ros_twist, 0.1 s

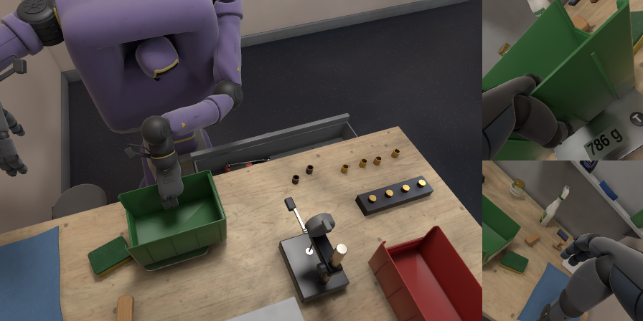R 481 -306 323, 0 -1 -100, 100 0 0, 83, tips 17 -11 104, 26 92 107, 7 92 107. L 532 -50 68, -10 0 -100, -100 -1 10, 0, tips 16 -30 105, 26 -45 105, 7 -45 105. Camera 1024 0 848, -57 18 -80, 31 95 -1

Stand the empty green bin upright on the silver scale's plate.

right_twist: {linear: {x: 0.000, y: 0.000, z: 0.000}, angular: {x: 0.00, y: 0.00, z: 0.00}}
right_gripper: {position: 0.083}
right_thumb: {thumb_x: 0.000, thumb_y: 0.000, thumb_z: 0.000}
right_index: {index_x: 0.000, index_y: 0.000, index_z: 0.000}
right_middle: {middle_x: 0.000, middle_y: 0.000, middle_z: 0.000}
left_twist: {linear: {x: 0.000, y: 0.000, z: 0.000}, angular: {x: 0.00, y: 0.00, z: 0.00}}
left_gripper: {position: 0.007}
left_thumb: {thumb_x: 0.000, thumb_y: 0.028, thumb_z: 0.003}
left_index: {index_x: 0.000, index_y: -0.027, index_z: 0.002}
left_middle: {middle_x: 0.000, middle_y: -0.027, middle_z: 0.002}
